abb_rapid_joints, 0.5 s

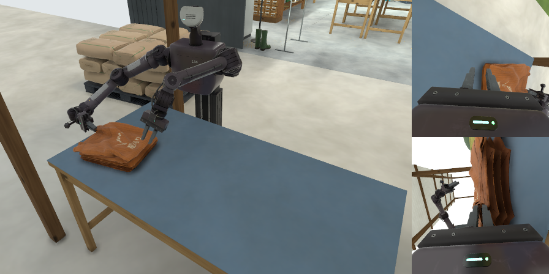R joints 48 55 -78 33 28 98 -6, 539 -414 78, 24 97 -10, -2 -10 -99, 9. L joints 119 20 -124 73 -45 27 -18, 674 63 230, 33 -33 -88, 7 -93 37, 25. Torso joints 681. Base. Camera 1504 756 962, -74 -36 -57, -43 90 -1
T_ROB_R: MoveAbsJ [47.6,55.0,-78.4,33.4,28.4,98.5,-5.6], vmax, fine, tool0;
T_ROB_R: g_MoveTo 8.7;
T_ROB_L: MoveAbsJ [119.4,19.8,-124.0,72.7,-44.8,27.1,-17.5], vmax, fine, tool0;
T_ROB_L: g_MoveTo 25.5;
Set_torso [681.2];
Set_base [0.0,0.0,0.0];

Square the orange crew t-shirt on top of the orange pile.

T_ROB_R: MoveAbsJ [48.1,53.5,-77.8,30.0,26.9,100.5,-6.6], vmax, fine, tool0;
T_ROB_R: g_MoveTo 15.7;
Set_base [0.0,0.1,0.0];
